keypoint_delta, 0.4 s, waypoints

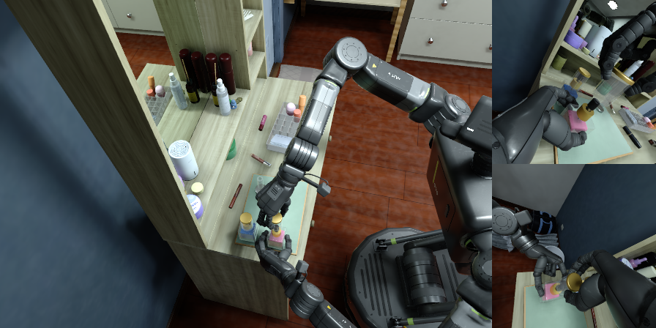R -4 984 485, 1 100 0, -78 1 -62, 29, tips 15 26 124, 24 69 125, 6 70 125, -10 43 56, -22 42 51. L -7 1099 479, 16 34 93, 99 0 -17, 47, tips 16 -15 124, 24 -77 125, 6 -78 125, -10 -43 56, -22 -41 51. Base. Camera 1154, -7 82 56, 100 9 0

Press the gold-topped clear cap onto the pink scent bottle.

R500506502488501488511500506t502522493i498489497m500489496r500500500l501499501 L500500500485500503515500497t501482497i499508499m500510498r500500500l500500500 B500500500
